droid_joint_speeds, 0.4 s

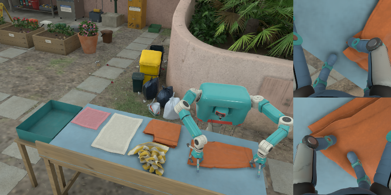R joints 101 46 -106 68 115 -69 -60, 617 -240 816, -1 1 -100, -10 99 1, 30, tips 0 -22 123, 96 0 109, 0 22 123, -96 0 108. L joints 91 46 -85 76 -83 79 -48, 590 201 814, -1 0 -100, -10 -99 0, 30, tips 0 22 123, 92 0 112, 0 -22 123, -90 0 114. Torso joints 332. Base. Camera 1799 -524 2095, -84 -8 -54, -12 99 5

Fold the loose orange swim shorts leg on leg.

[0.00, 0.04, 0.00, 0.05, -0.02, 0.03, 0.02, 0.76, 0.000, 0.000, 0.000, 0.000, 0.000, 0.000, 0.000, -0.002, -0.001, 0.000, 0.000, 0.000, 0.00, 0.00, 0.00, 0.00, 0.00, 0.00, 0.00, 0.74, 0.000, 0.000, 0.000, 0.000, 0.000, 0.000, 0.000, 0.000, 0.000, 0.000, 0.000, 0.000, 0.000, 0.000, 0.000, 0.000]
